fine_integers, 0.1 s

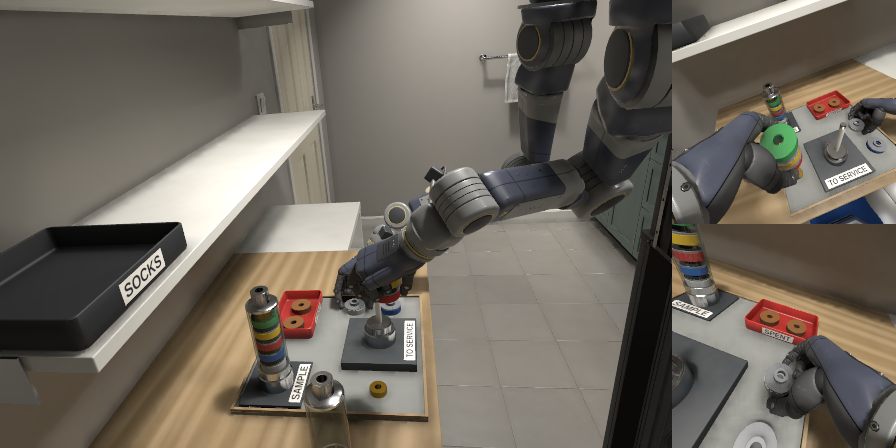R 497 -163 23, 0 43 -90, 100 0 0, 36, tips 16 11 124, 15 80 126, 6 43 74, -10 40 66, -21 39 60. L 400 103 232, 0 -38 -93, -100 0 0, 41, tips 15 -17 124, 24 -73 125, 7 -74 125, -10 -43 56, -22 -42 51. Base. Camera 346 735 632, 18 -90 -40, -98 -15 -10
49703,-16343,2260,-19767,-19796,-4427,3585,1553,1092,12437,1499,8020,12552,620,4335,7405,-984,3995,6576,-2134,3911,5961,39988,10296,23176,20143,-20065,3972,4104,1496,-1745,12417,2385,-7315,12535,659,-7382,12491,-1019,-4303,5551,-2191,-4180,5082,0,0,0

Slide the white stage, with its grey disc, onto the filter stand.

49668,-16366,2060,-19783,-19811,-4414,1529,1496,2175,12438,1501,7285,12545,644,4366,7359,-986,3996,6582,-2109,3914,5970,39967,10302,23206,20143,-20065,3968,2579,1692,-4251,11833,2266,-6403,12344,603,-5993,12016,-1028,-4306,5530,-2123,-4089,5149,-17,2,2
